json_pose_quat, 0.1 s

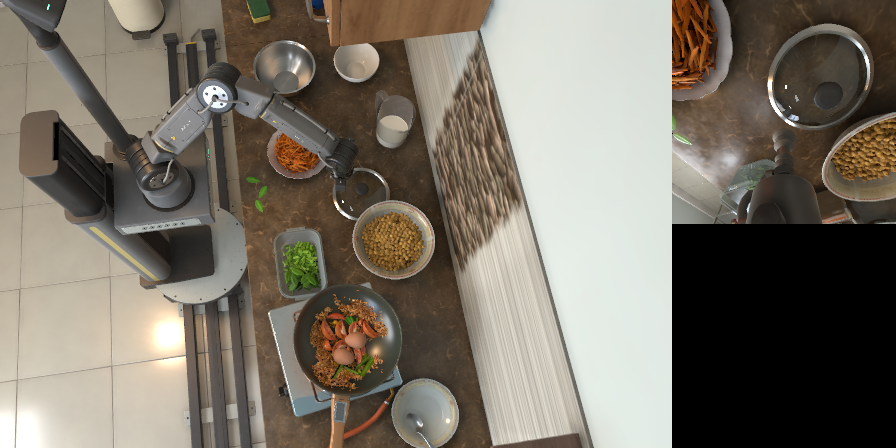R 576 -93 107, 1 0 -100, 98 -18 1, 40. Base. Camera 445 -733 1662, 6 32 -95, 99 -15 2
{"arm": {"position": [0.576, -0.093, 0.107], "rotation": [0.002, 0.768, 0.641, 0.002], "gripper": 0.040}, "base": [0.000, 0.000, 0.000]}

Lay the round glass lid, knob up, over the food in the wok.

{}
